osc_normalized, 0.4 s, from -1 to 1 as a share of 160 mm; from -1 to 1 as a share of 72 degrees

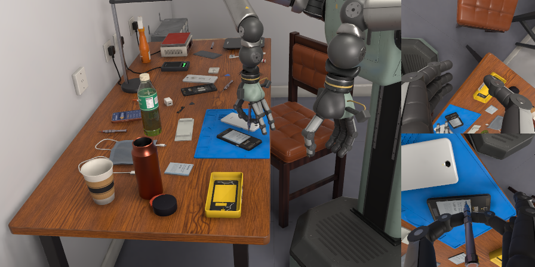R 415 -156 66, 7 3 -100, -35 94 0, 5, tips 0 -13 129, 23 81 144, 0 10 131, -23 81 144. L 472 291 216, 18 0 -98, 98 -2 18, 52, tips 0 36 145, 23 -34 146, 0 -34 146, -23 -34 146. Base. Camera 1056 971 770, -33 -80 -49, -90 42 -8

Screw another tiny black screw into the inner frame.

[-0.018, -0.013, -0.001, -0.001, 0.003, 0.662, 1.00, 0.000, 0.000, 0.000, 0.000, 0.000, 0.000, 0.000, 0.000, 0.000, 0.000, 0.000, 0.000, 0.000, 0.000, 0.000, 0.000, 0.000, 0.000, 0.17, 0.000, 0.000, 0.000, 0.000, 0.000, 0.000, 0.000, 0.000, 0.000, 0.000, 0.000, 0.000, 0.000, 0.000, 0.000]
